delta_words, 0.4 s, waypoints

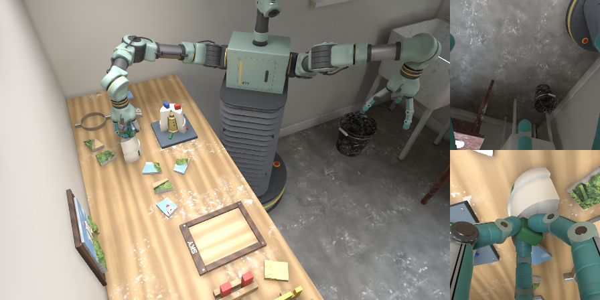R -362 866 893, 0 100 0, -94 0 35, 11, tips 0 -12 144, 12 5 144, -13 6 144. L 599 690 850, 0 100 0, -98 0 18, 142, tips 0 82 147, 71 -41 147, -71 -41 147. Base. Camera 994, 2 73 68, 100 -2 0

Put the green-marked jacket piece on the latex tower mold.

R right 12 up 45 away 2 cw 7 open 16t500525482i466483470m535482471 L right 0 tipaway 0 B500500500
